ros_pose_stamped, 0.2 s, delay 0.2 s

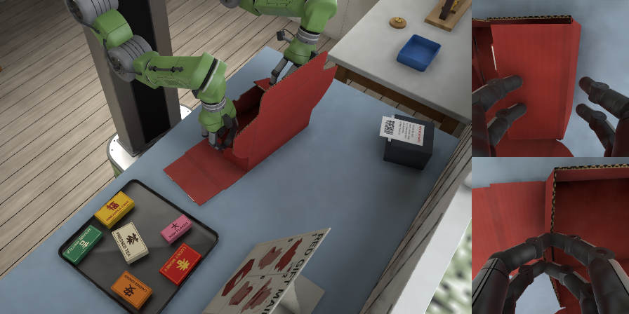R 509 -120 82, 1 14 -99, 4 99 14, 0, tips 18 -3 146, 18 6 146, -18 -1 143, -18 -12 148. L 510 131 107, 0 -35 -94, 1 94 -35, 63, tips 18 40 147, 18 -39 146, -18 -37 147, -18 40 147. Base. Camera 1061 -603 976, -43 42 -80, 69 73 1
right_pose: {position: {x: 0.5085, y: -0.1202, z: 0.0823}, orientation: {x: 0.021, y: 0.997, z: 0.071, w: 0.005}}
right_gripper: {position: 0.0000}
right_thumb: {thumb_x: 0.0183, thumb_y: -0.0029, thumb_z: 0.1460}
right_index: {index_x: 0.0184, index_y: 0.0058, index_z: 0.1463}
right_middle: {middle_x: -0.0184, middle_y: -0.0014, middle_z: 0.1431}
right_ring: {ring_x: -0.0184, ring_y: -0.0116, ring_z: 0.1477}
left_pose: {position: {x: 0.5103, y: 0.1307, z: 0.1075}, orientation: {x: -0.005, y: -0.984, z: 0.176, w: 0.000}}
left_gripper: {position: 0.0629}
left_thumb: {thumb_x: 0.0181, thumb_y: 0.0397, thumb_z: 0.1467}
left_index: {index_x: 0.0184, index_y: -0.0392, index_z: 0.1461}
left_middle: {middle_x: -0.0184, middle_y: -0.0367, middle_z: 0.1465}
left_ring: {ring_x: -0.0184, ring_y: 0.0401, ring_z: 0.1469}
base: {forward: 0.0000, left: 0.0000, turn_left: 0.000}

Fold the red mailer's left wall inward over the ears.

right_pose: {position: {x: 0.5078, y: -0.1204, z: 0.0759}, orientation: {x: 0.021, y: 0.997, z: 0.071, w: 0.000}}
right_thumb: {thumb_x: 0.0184, thumb_y: 0.0019, thumb_z: 0.1436}
right_index: {index_x: 0.0184, index_y: -0.0037, index_z: 0.1421}
right_middle: {middle_x: -0.0184, middle_y: -0.0046, middle_z: 0.1425}
right_ring: {ring_x: -0.0184, ring_y: 0.0008, ring_z: 0.1428}
left_pose: {position: {x: 0.5103, y: 0.1225, z: 0.0783}, orientation: {x: -0.005, y: -0.990, z: 0.144, w: 0.002}}
left_gripper: {position: 0.0140}
left_thumb: {thumb_x: 0.0181, thumb_y: 0.0188, thumb_z: 0.1430}
left_index: {index_x: 0.0184, index_y: -0.0088, index_z: 0.1401}
left_middle: {middle_x: -0.0184, middle_y: -0.0080, middle_z: 0.1397}
left_ring: {ring_x: -0.0184, ring_y: 0.0103, ring_z: 0.1409}
base: {forward: 0.0000, left: -0.0002, turn_left: 0.000}
